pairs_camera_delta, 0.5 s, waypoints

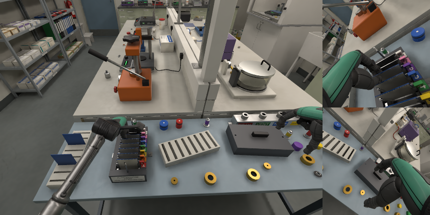R 403 88 466, 0 76 65, -20 -64 74, 82, tips 15 -3 124, 24 92 125, 6 96 125, -10 40 66, -21 39 60. L -161 122 680, 2 68 73, 11 73 -68, 0, tips 14 -39 124, 24 -53 126, 7 -54 125, -10 -43 56, -22 -42 51. Base. Head -2 41. Camera 648, 0 -75 -66

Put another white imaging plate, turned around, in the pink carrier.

R: position x=-28 y=-5 z=+10 rotation rx=+0.0 ry=-27.7 rz=-23.6 grip=-42 thumb thumb_x=+0 thumb_y=+22 thumb_z=+0 index index_x=+0 index_y=-23 index_z=+0 middle middle_x=+0 middle_y=-23 middle_z=+0 ring ring_x=+0 ring_y=+0 ring_z=+0 little little_x=+0 little_y=+0 little_z=+0 | L: position x=-6 y=-58 z=-55 grip=+8 thumb thumb_x=+0 thumb_y=+3 thumb_z=+0 index index_x=+0 index_y=-6 index_z=+0 middle middle_x=+0 middle_y=-4 middle_z=+0 ring ring_x=+0 ring_y=+0 ring_z=+3 little little_x=+1 little_y=+2 little_z=+2 | base forward=+0 left=+0 turn_left=+0.0
